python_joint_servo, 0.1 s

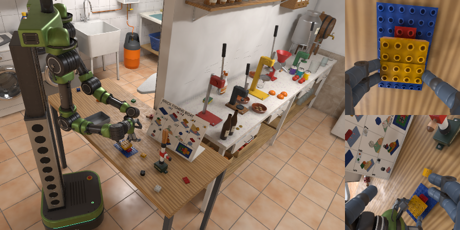R joints 45 -8 117 79 -97 87, 458 -327 244, 58 31 -75, -33 -76 -56, 76, tips 0 -47 145, 12 46 147, -12 46 147. L joints -45 26 56 36 -96 70, 398 -186 51, 1 2 -100, -91 -42 -2, 57, tips 0 36 144, 12 -38 146, -12 -38 146. Torso joints 816. Base. Camera 133 -1497 1259, 34 74 -58, 93 -33 12
right.servo_j([0.794, -0.148, 2.040, 1.383, -1.694, 1.518])
right.gripper.move(0.076)
right.move_thumb(0.000, -0.047, 0.145)
right.move_index(0.012, 0.046, 0.147)
right.move_middle(-0.012, 0.046, 0.147)
left.servo_j([-0.788, 0.461, 0.978, 0.634, -1.684, 1.223])
left.gripper.move(0.057)
left.move_thumb(0.000, 0.036, 0.144)
left.move_index(0.012, -0.038, 0.146)
left.move_middle(-0.012, -0.038, 0.146)
torso.move(0.816)
base.move(0.000, 0.000, 0.000)

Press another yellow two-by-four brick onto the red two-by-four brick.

right.servo_j([0.793, -0.143, 2.034, 1.383, -1.694, 1.518])
left.servo_j([-0.788, 0.481, 0.900, 0.631, -1.639, 1.189])
left.gripper.move(0.042)
left.move_thumb(0.000, 0.002, 0.133)
left.move_index(0.012, -0.007, 0.139)
left.move_middle(-0.012, -0.007, 0.139)
